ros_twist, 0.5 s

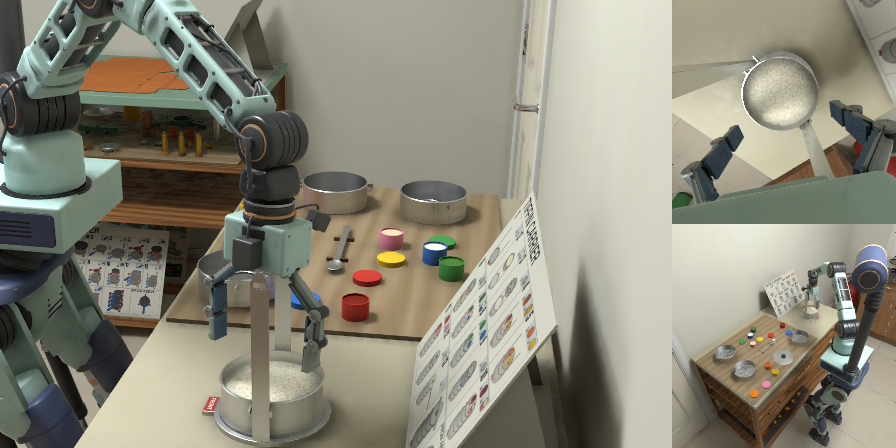R 495 -387 950, -3 -8 -100, 91 -42 0, 138. Base. Camera 748 -1457 1552, -14 92 -36, 99 16 2

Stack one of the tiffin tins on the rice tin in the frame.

twist: {linear: {x: -0.007, y: 0.153, z: 0.148}, angular: {x: 0.05, y: -0.01, z: 0.25}}
gripper: {position: 0.138}
cmd_vel: {linear: {x: 0.000, y: 0.000}, angular: {z: 0.000}}
